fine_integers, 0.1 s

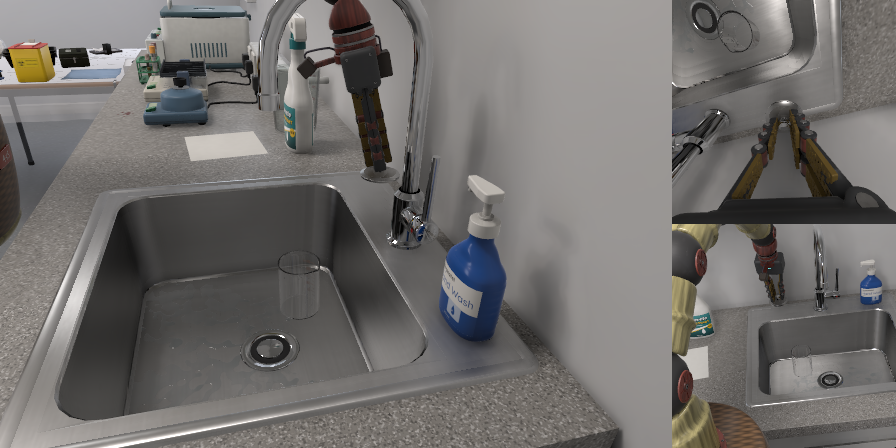R 833 -205 247, 24 -6 -97, 24 97 0, 19. Camera 576 -904 524, 23 85 -48, 97 -25 2
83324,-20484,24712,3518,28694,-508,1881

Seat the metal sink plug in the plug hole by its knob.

80693,-20736,24670,3648,28696,-519,748
